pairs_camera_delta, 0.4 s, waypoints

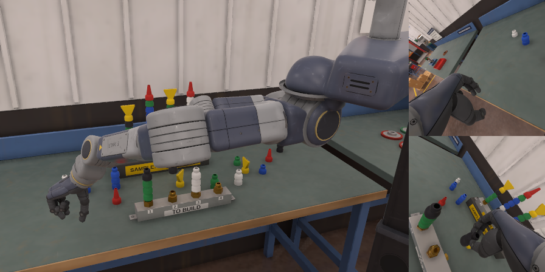R -105 72 1192, -2 85 52, -78 -34 53, 13, tips 15 31 124, 24 59 125, 6 60 125, -10 42 56, -22 41 51. L -336 202 930, -3 92 40, 95 15 -29, 38, tips 14 -21 124, 24 -73 125, 6 -74 125, -10 -41 66, -21 -39 60. Base. Camera 1555, 2 -92 -40

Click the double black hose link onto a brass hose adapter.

R: position x=+5 y=+41 z=-51 rotation rx=+0.2 ry=+2.6 rz=+1.3 grip=-13 thumb thumb_x=+1 thumb_y=+18 thumb_z=-6 index index_x=-2 index_y=-10 index_z=-4 middle middle_x=+0 middle_y=-10 middle_z=-4 ring ring_x=+0 ring_y=+1 ring_z=-1 little little_x=+1 little_y=+0 little_z=+0 | L: position x=+0 y=+0 z=+0 grip=+1 thumb thumb_x=+0 thumb_y=+0 thumb_z=+0 index index_x=+0 index_y=+0 index_z=+0 middle middle_x=+0 middle_y=+0 middle_z=+0 little little_x=+0 little_y=+0 little_z=+0 | base forward=+0 left=+0 turn_left=+0.0
